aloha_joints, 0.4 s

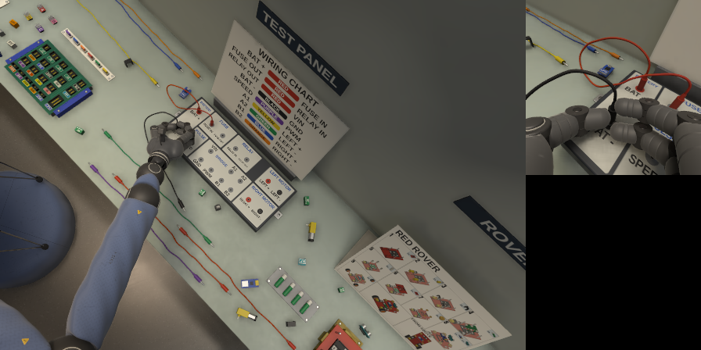R joints 69 64 -100 109 -5 -8 156, 820 -235 60, 62 59 -51, 73 -67 11, 1, tips 0 -15 159, 15 11 160, -15 7 158. Torso joints 722. Base. Camera 619 -747 1277, 28 17 -94, 83 -53 15
[1.207, 1.121, -1.740, 1.910, -0.095, -0.139, 2.728, 0.01, 0.000, -0.015, 0.159, 0.015, 0.011, 0.160, -0.015, 0.007, 0.158, 0.722, 0.000, 0.000, 0.000]

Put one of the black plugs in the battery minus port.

[1.279, 1.088, -1.765, 1.898, -0.266, -0.177, 2.803, 0.00, 0.000, -0.011, 0.156, 0.015, 0.007, 0.158, -0.015, 0.007, 0.158, 0.721, 0.000, 0.000, 0.000]
